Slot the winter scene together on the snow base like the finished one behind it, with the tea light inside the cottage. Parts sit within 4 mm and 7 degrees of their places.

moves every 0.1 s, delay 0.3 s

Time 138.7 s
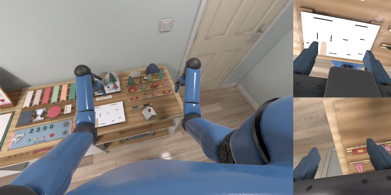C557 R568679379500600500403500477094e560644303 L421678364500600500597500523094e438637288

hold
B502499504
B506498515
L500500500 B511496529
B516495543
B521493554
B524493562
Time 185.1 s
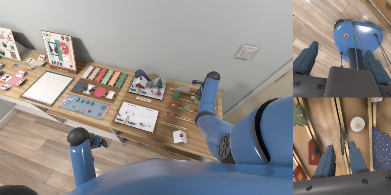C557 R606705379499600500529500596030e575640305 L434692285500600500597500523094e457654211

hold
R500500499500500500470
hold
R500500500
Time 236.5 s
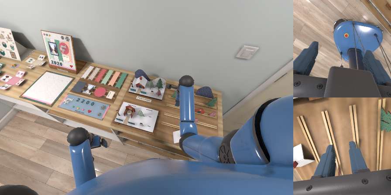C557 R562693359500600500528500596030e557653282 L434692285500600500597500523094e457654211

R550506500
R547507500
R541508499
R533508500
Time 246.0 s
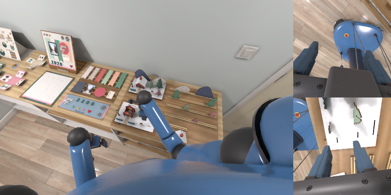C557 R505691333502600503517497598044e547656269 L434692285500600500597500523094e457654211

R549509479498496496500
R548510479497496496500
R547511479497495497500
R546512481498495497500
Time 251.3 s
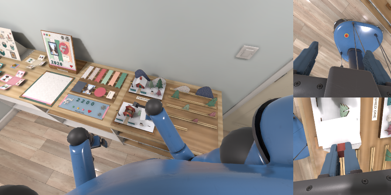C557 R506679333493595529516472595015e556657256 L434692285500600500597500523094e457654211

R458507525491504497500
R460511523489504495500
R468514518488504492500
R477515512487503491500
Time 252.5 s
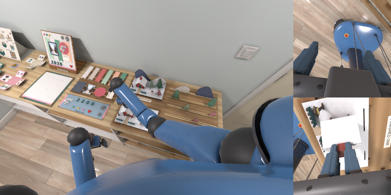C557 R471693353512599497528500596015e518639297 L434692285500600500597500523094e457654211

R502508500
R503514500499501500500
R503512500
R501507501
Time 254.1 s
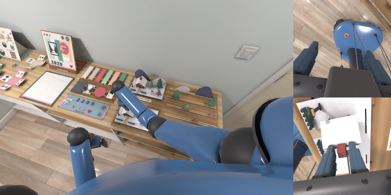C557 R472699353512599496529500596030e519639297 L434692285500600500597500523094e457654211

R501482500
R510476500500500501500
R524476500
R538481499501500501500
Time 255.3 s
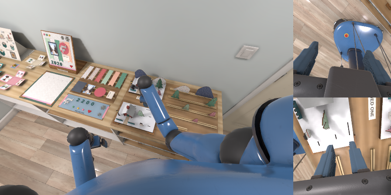C557 R508684354505600506529493595030e539651285 L434692285500600500597500523094e457654211

R555502500501500499500
R555503499501500499500
R555504499
R554505499
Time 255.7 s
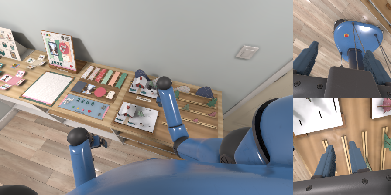C557 R532684354505600508529491595030e549654278 L434692285500600500597500523094e457654211

R554505499
R555506499499500498500
R555507500498500499500
R555508500497500500500
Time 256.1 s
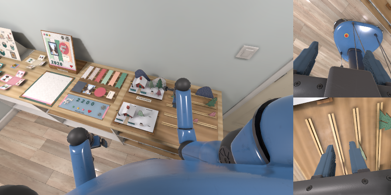C557 R556685354505599509529490595030e554655274 L434692285500600500597500523094e457654211

R554509499496500500500
R553509499496500501500
R553509499496500501500
R554510499497500501500
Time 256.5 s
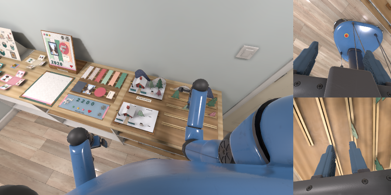C557 R580689353505600505529494596030e559655276 L434692285500600500597500523094e457654211

R554512499498500501500
R552512499499500501500
R549513500500500501500
R543513500
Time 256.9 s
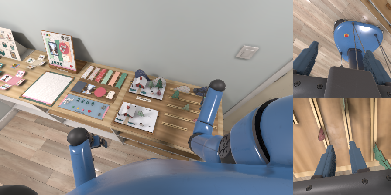C557 R604693353502600500529499596030e567653282 L434692285500600500597500523094e457654211

R535512500
R525511500500500500500
R515510500
R507507500
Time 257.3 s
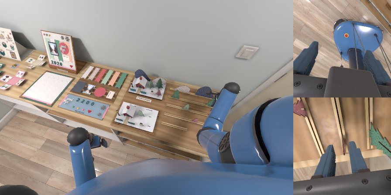C557 R624699352500600499529501596030e576649288 L434692285500600500597500523094e457654211

hold
hold
hold
hold
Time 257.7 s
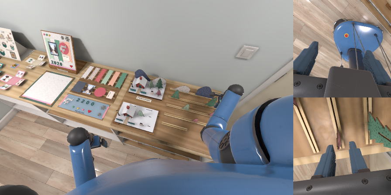C557 R630703352500600499529501596030e581647290 L434692285500600500597500523094e457654211

R500505496501500500500
R500511491
R499517493
R500522498
R500521499
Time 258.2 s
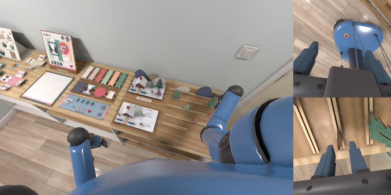C557 R630705351500600500529500596030e580647289 L434692285500600500597500523094e457654211

R500515500
R499507500
hold
hold
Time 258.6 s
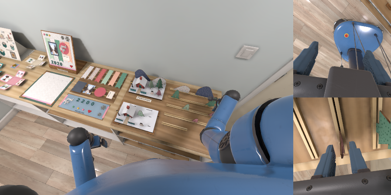C557 R630713350500600500529500596030e580648288 L434692285500600500597500523094e457654211

R500500500500500500470
R500500500
hold
hold
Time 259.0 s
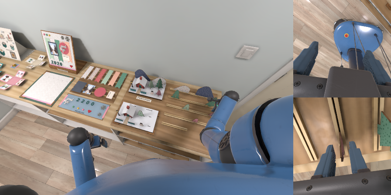C557 R629714350500600500529500596030e580648288 L434692285500600500597500523094e457654211

hold
hold
hold
hold
hold
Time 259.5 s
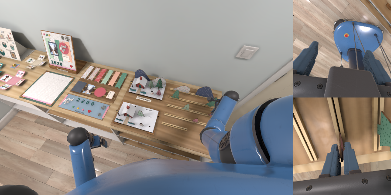C557 R629714350500600500529500596006e580648288 L434692285500600500597500523094e457654211

hold
R500488500
R498475500
R489470498
R478470495
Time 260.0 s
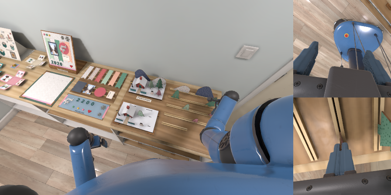C557 R629714350500600500529500596003e580648288 L434692285500600500597500523094e457654211

R465474493
R454482491
R448489489
R446494489
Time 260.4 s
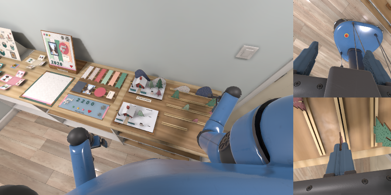C557 R623701349501600501529499596003e576650285 L434692285500600500597500523094e457654211

R445498489
R445500489
R445501490
R445503490
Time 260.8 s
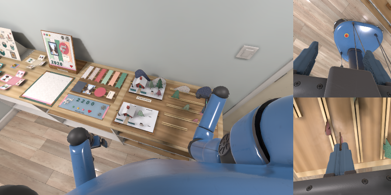C557 R600696344501600500529499596003e565654276 L434692285500600500597500523094e457654211

R445504489
R445505489
R446505490
R446506490
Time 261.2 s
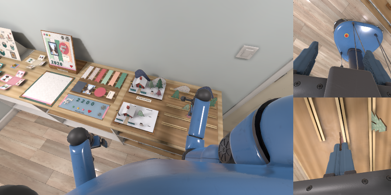C557 R576697339501600500529499596003e557656265 L434692285500600500597500523094e457654211

R445507490
R445507489
R446507490
R446508490
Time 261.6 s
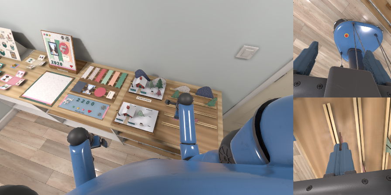C557 R553699334501600500529499596003e555657257 L434692285500600500597500523094e457654211

R448508490
R451508490
R458509492
R467510494
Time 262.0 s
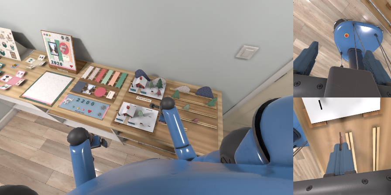C557 R529702330501600501529499596003e556657255 L434692285500600500597500523094e457654211

R479509496
R489508498
R495505500
hold
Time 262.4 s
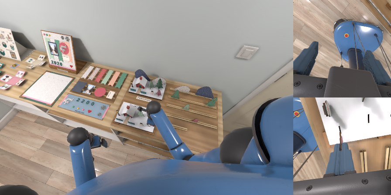C557 R513706326501600501529499596003e555657258 L434692285500600500597500523094e457654211

R500500500500499500500
hold
hold
R497502501500501502500
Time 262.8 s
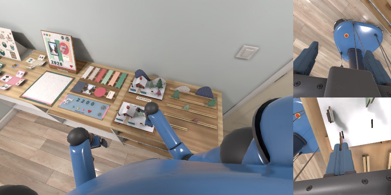C557 R511708326500600501529499596003e554657259 L434692285500600500597500523094e457654211

R494505503500501503500
R496505503
R498505502500500501500
R500503501
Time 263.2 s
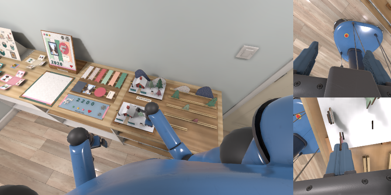C557 R510709326498600500529500596003e554657259 L434692285500600500597500523094e457654211

R500502502
R501502503
R501502503
R501502504501500500500
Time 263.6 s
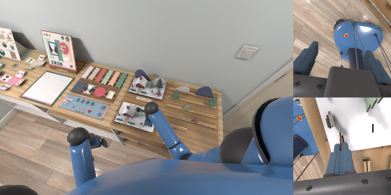C557 R510710327497600500529501596003e553657260 L434692285500600500597500523094e457654211

R501502503
R500503501501500499500
R499505499501500497500
R499506499
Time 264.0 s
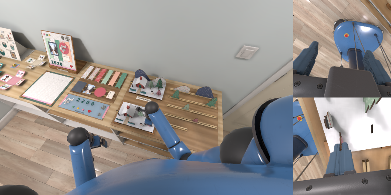C557 R510710328497600499529502596003e553657260 L434692285500600500597500523094e457654211

R499505500499500499500
R500503500
R500501499500500499500
hold
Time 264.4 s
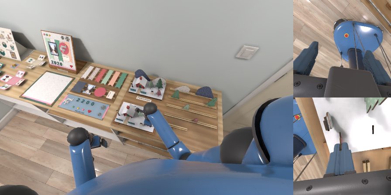C557 R509712328500600500529500596003e553657260 L434692285500600500597500523094e457654211

R500501500500500500500
R500501500500500500515
hold
hold
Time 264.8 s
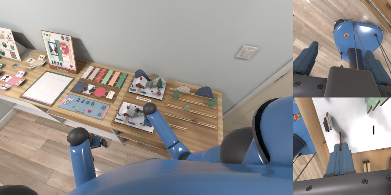C557 R509713328500600500529500596003e553657261 L434692285500600500597500523094e457654211

hold
hold
hold
R500497500
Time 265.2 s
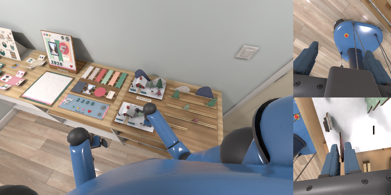C557 R509713328501600500529500596018e553657261 L434692285500600500597500523094e457654211

R500488500
R501478499
R508474498
R517475496499500500512
R532481495
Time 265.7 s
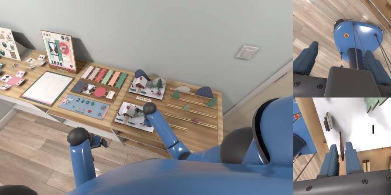C557 R509711328500600500529500596018e553657261 L434692285500600500597500523094e457654211

R545488495500500500500
R552493498
R554496501
R554498503
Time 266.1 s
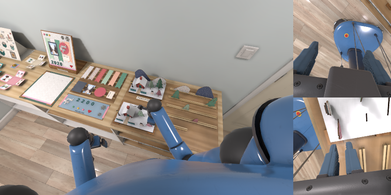C557 R517700326500600500529500596018e555657258 L434692285500600500597500523094e457654211

R553500505
R553501509
R554502510
R554502511
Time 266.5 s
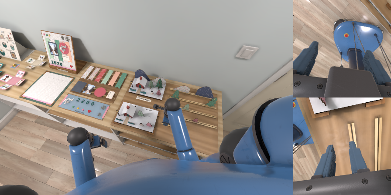C557 R540698327499600500529500596030e556657251 L434692285500600500597500523094e457654211

R553503512
R553504513
R553505514
R550505513
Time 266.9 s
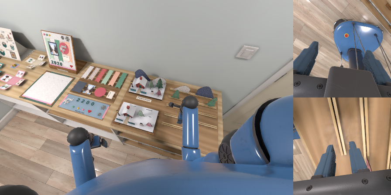C557 R563699330499600500529501596030e555657253 L434692285500600500597500523094e457654211

R546506512
R539508510
R531508507
R520508504
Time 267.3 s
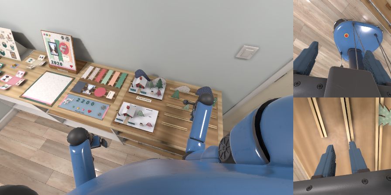C557 R585701336500600499529501596030e557657263 L434692285500600500597500523094e457654211

R510508502
R504505501
hold
hold
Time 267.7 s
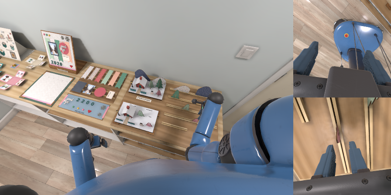C557 R599704339500600499529501596030e562656270 L434692285500600500597500523094e457654211

R499505494501500500500
R499511488
R500517491
R500521497
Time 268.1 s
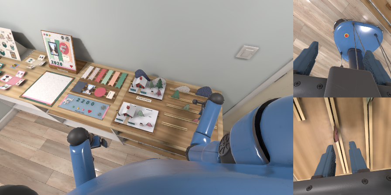C557 R600705340500600499529500596030e562656270 L434692285500600500597500523094e457654211

R500524500
R500524500
R500519500
R500513500
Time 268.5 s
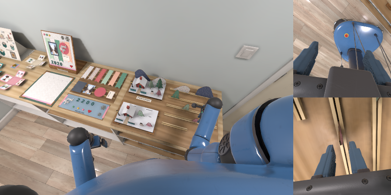C557 R600713336500600500529500596030e561656267 L434692285500600500597500523094e457654211

R500507500
hold
hold
R500499500500500500470
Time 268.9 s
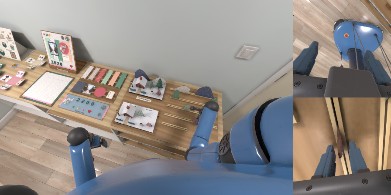C557 R600721336500600500529500596030e560656267 L434692285500600500597500523094e457654211

hold
hold
R500500500
hold
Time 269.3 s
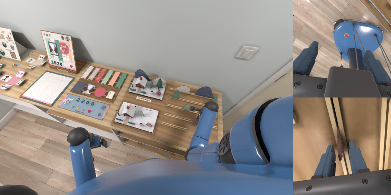C557 R600722336500600500529500596030e561656267 L434692285500600500597500523094e457654211

hold
hold
hold
R500498500
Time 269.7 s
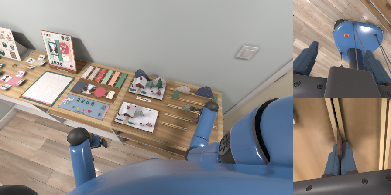C557 R600722336500600500529500596007e561656267 L434692285500600500597500523094e457654211

R500489500
R499478500500499500500
R492471499500494500500
R484468499500488500500
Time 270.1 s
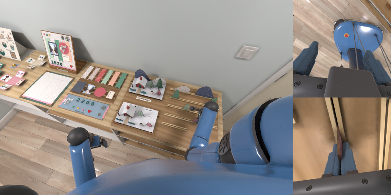C557 R600721336500600500529500596007e561656267 L434692285500600500597500523094e457654211

R475471499500484500500
R468478498500483501500
R465483498499483501500
R464487498499483500500
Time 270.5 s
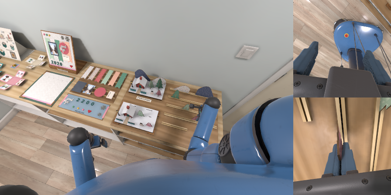C557 R595708336501600501517499599007e559656265 L434692285500600500597500523094e457654211

R465490499500482500500
R465491499500482501500
R466492498500483501500
R466493498500483501500
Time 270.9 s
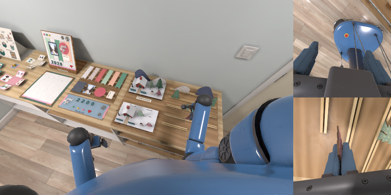C557 R580701335501600500490500600007e556657261 L434692285500600500597500523094e457654211

R466494498500483500500
R466495498500482500500
R466495499500482501500
R467495499500483501500
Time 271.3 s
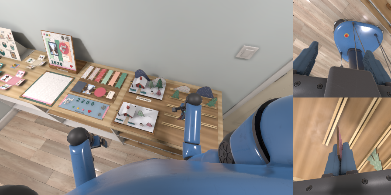C557 R564698334500600500464500593007e555657257 L434692285500600500597500523094e457654211

R467495499500483500500
R466496499500482500500
R465497499500482501500
R464497498500483501500
